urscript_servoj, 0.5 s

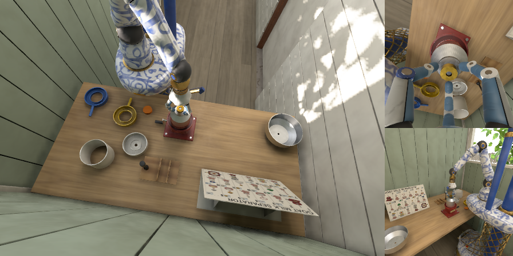R joints -25 18 26 125 -12 40 65, 301 265 227, 0 0 -100, 99 -11 0, 47, tips 0 -31 146, 27 16 146, -27 16 146. Torso joints 574. Base. Camera 693 341 942, -39 -1 -92, -16 98 6
servoj([-0.4339, 0.3069, 0.4491, 2.1829, -0.2061, 0.6965, 1.1337])
rq_move(171)
set_thumb([0.000, -0.031, 0.146])
set_index([0.027, 0.016, 0.146])
set_middle([-0.027, 0.016, 0.146])
set_torso([0.574])
set_base([0.000, 0.000, 0.0000])

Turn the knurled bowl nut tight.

servoj([-0.2434, 0.3434, 0.6682, 2.1828, -0.3258, 0.7140, 0.1526])
set_index([0.027, 0.015, 0.146])
set_middle([-0.027, 0.015, 0.146])
